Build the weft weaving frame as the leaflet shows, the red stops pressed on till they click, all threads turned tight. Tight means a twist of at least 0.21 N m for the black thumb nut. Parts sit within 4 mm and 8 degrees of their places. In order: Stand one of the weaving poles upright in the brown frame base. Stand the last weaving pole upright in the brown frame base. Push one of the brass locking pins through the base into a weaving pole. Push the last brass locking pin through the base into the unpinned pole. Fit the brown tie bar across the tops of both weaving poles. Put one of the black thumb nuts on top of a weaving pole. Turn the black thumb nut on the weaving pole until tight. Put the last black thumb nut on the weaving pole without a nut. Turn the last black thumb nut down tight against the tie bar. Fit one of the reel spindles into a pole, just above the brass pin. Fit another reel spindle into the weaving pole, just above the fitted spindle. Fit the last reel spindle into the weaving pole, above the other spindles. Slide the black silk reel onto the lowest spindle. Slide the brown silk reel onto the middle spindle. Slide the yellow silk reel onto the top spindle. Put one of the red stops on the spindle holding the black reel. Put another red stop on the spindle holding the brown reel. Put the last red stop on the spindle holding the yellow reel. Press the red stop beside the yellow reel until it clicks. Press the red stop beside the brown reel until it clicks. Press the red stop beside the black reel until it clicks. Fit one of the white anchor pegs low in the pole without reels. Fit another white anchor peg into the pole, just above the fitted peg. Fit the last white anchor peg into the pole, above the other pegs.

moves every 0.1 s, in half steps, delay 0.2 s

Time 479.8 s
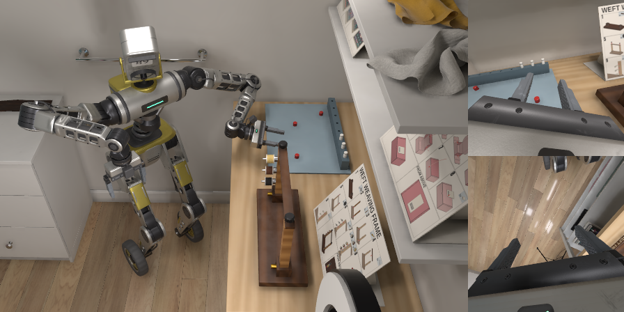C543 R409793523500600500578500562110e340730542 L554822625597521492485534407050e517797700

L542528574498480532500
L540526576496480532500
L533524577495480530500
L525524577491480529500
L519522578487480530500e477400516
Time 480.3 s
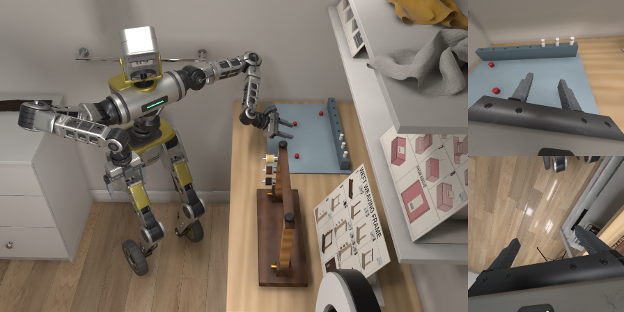C543 R409793523500600500578500562110e340730542 L566829646587549509495527404050e517773708

L514518582485482528500e469406515
L512516583483482527500
L510516583481480527500
L508518581481480527500
L509520579481482525500
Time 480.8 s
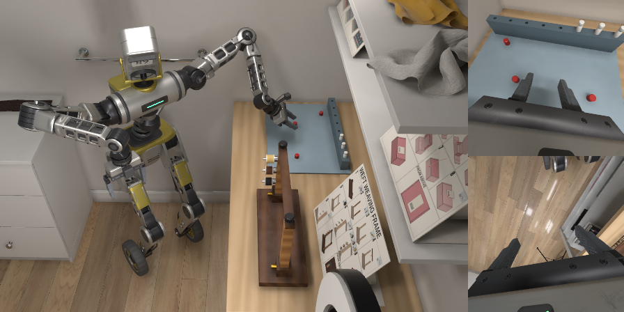C543 R409793523500600500578500562110e340730542 L570834668569571515508514401050e508748711

L508522568484484522500
L507526552487488518500
L504526535492492513500
L503522519497494506500
L501516508500498502500
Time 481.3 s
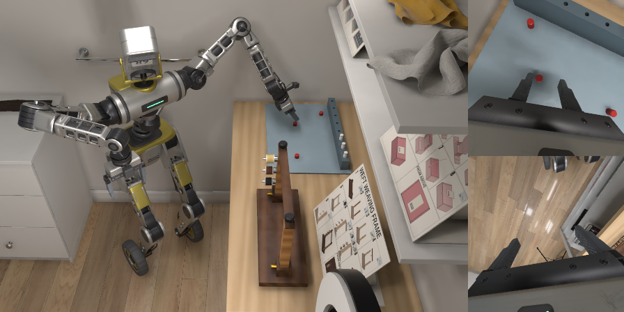C543 R409793523500600500578500562110e340730542 L572840687551585512521501402050e505742711

hold
hold
hold
hold
hold
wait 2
